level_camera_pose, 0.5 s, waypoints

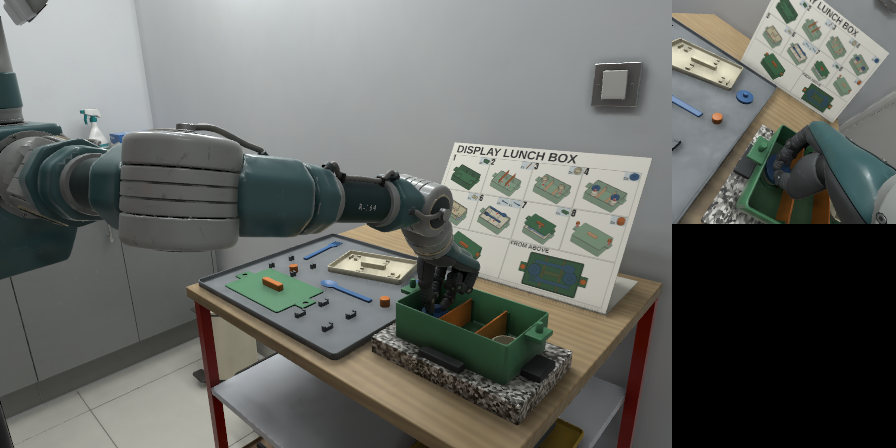R 146 358 695, -9 99 8, 72 1 69, 2, tips 14 34 124, 22 44 122, 6 60 126, -10 43 57, -22 42 52. Base. Camera 434, -1 30 95, 100 4 0
R536589424491599508572501569002t500500500i500500500m500500500r500500500l500500500 B500500500

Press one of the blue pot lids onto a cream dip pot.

R537590424491599508572501569027t502493501i502523504m500507499r500498505l500499505
